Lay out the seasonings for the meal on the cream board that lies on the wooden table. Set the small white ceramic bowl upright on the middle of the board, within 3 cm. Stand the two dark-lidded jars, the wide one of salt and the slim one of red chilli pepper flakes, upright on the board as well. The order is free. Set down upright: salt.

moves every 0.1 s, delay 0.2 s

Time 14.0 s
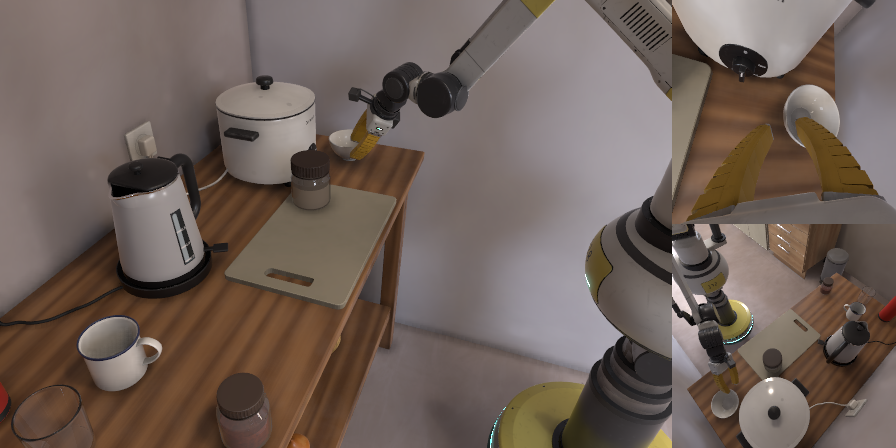C535 R514647544463582543505455589036e595521467

R496508505
hold
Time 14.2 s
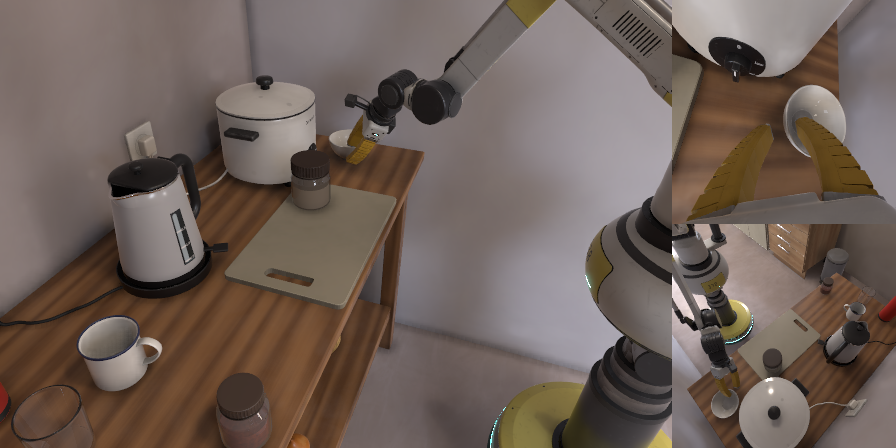C535 R512651546463582543505455589036e593526469

R500500500
R500500500500500500464
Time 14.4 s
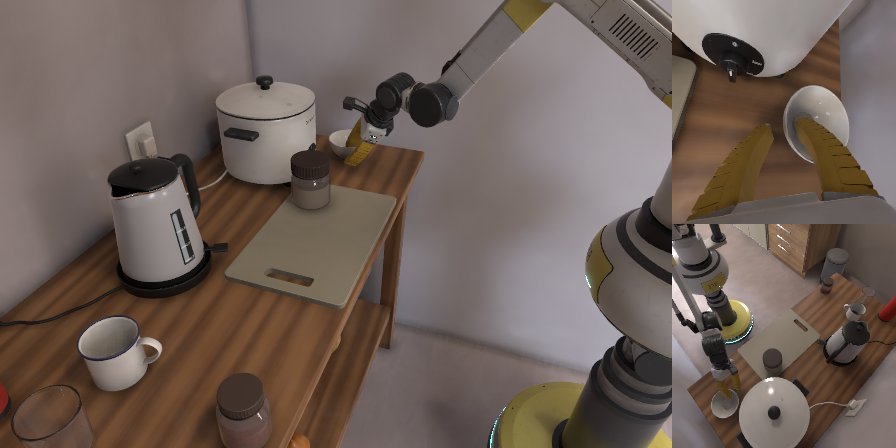C535 R511652547463582543505455589036e592528470

hold
R500500500
hold
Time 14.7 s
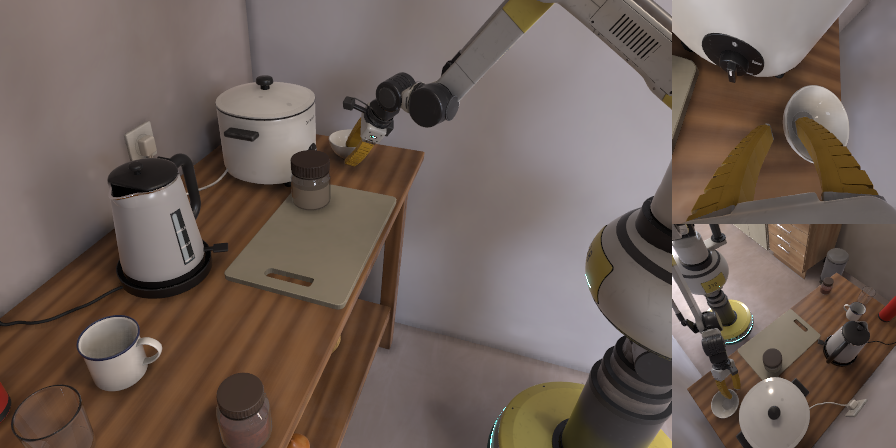C535 R511652547463582543505455589036e592528470

hold
R500500500
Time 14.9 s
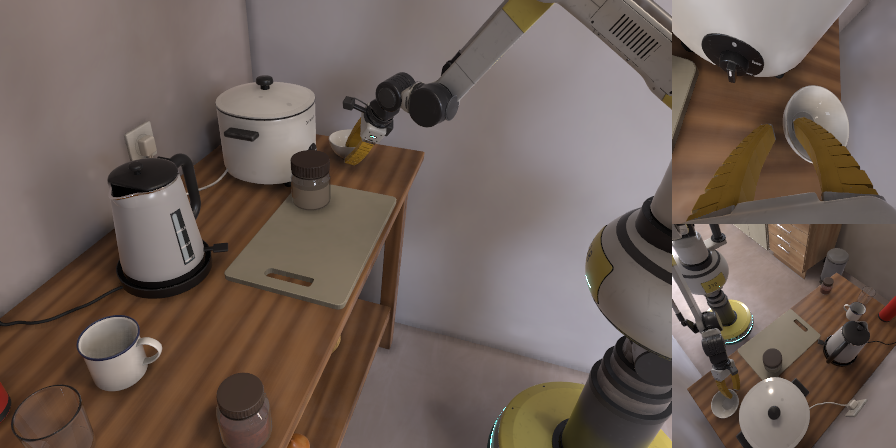C535 R511652547463582543505455589020e592528470

R500497500
R500487500
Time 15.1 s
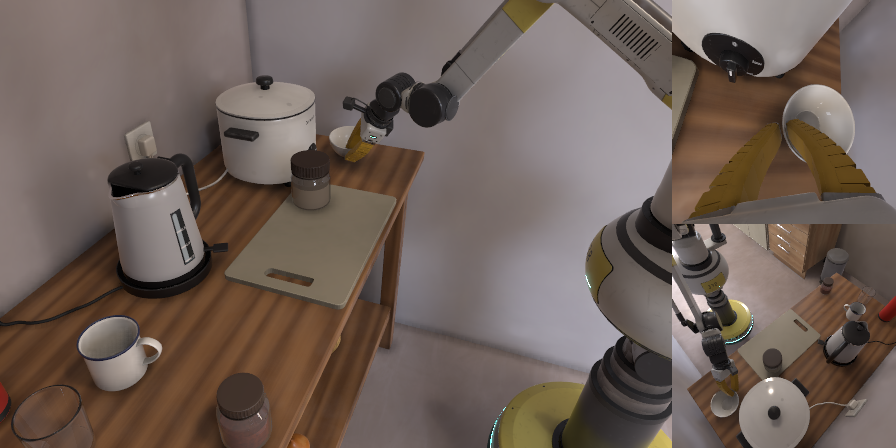C535 R511653547463582543505455589007e592528470

R500477499
R501471499
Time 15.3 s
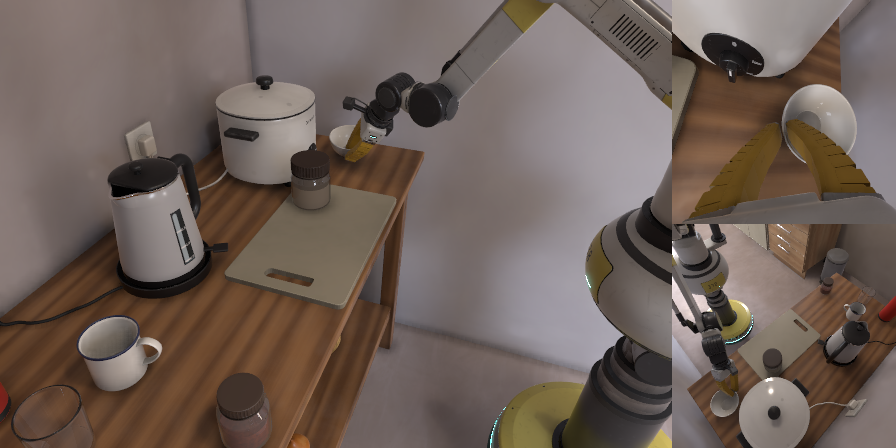C535 R511653547463582543505456589007e592528470

R500471500
R500482500
